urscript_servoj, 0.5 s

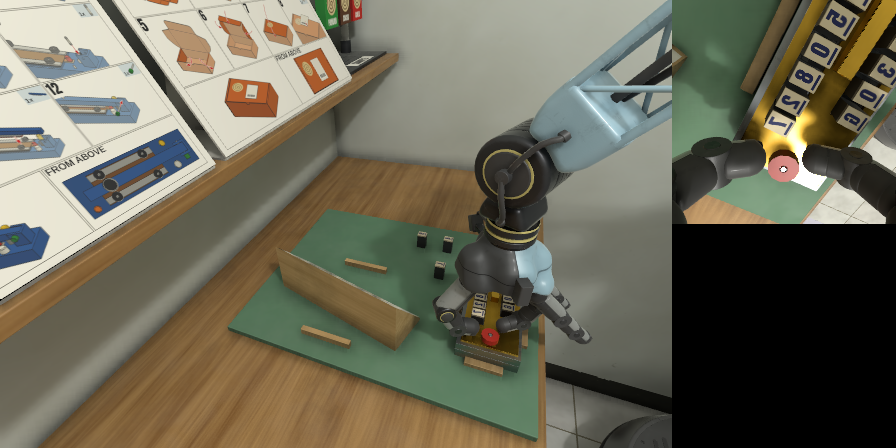R joints -46 54 -39 108 -126 -38 -51, 663 180 54, 0 0 -100, -91 -42 0, 26, tips 0 -25 158, 30 125 157, 0 24 160, -30 123 159. Torso joints 626. Camera 696 590 511, 37 -74 -56, -91 -40 -8
servoj([-0.8094, 0.9348, -0.6809, 1.8914, -2.1996, -0.6719, -0.8906])
rq_move(212)
set_thumb([0.000, -0.025, 0.158])
set_index([0.030, 0.125, 0.157])
set_middle([0.000, 0.024, 0.160])
set_ring([-0.030, 0.123, 0.159])
set_torso([0.626])

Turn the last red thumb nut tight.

servoj([-0.8278, 0.9485, -0.6871, 1.8610, -2.2073, -0.6904, -0.8541])
rq_move(210)
set_thumb([0.000, -0.026, 0.158])
set_ring([-0.030, 0.125, 0.156])
